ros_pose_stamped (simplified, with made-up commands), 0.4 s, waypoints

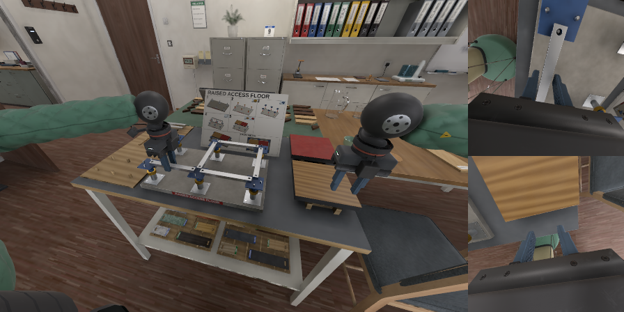R 499 -220 123, 0 0 -100, -3 -100 0, 42. L 518 334 93, 0 0 -100, 100 -3 0, 27. Base. Camera 144 19 454, 78 17 -60, 21 -98 0
right_pose: {position: {x: 0.4989, y: -0.2197, z: 0.1231}, orientation: {x: -1.000, y: 0.016, z: -0.001, w: 0.001}}
right_gripper: {position: 0.0419}
left_pose: {position: {x: 0.5176, y: 0.3336, z: 0.0926}, orientation: {x: -0.719, y: -0.695, z: 0.002, w: 0.000}}
left_gripper: {position: 0.0271}
base: {forward: 0.0000, left: 0.0000, turn_left: 0.000}

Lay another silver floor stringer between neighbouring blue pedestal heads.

right_pose: {position: {x: 0.4989, y: -0.2196, z: 0.1230}, orientation: {x: -1.000, y: 0.016, z: -0.001, w: 0.002}}
left_pose: {position: {x: 0.5193, y: 0.3351, z: 0.1114}, orientation: {x: -0.719, y: -0.695, z: 0.002, w: 0.000}}
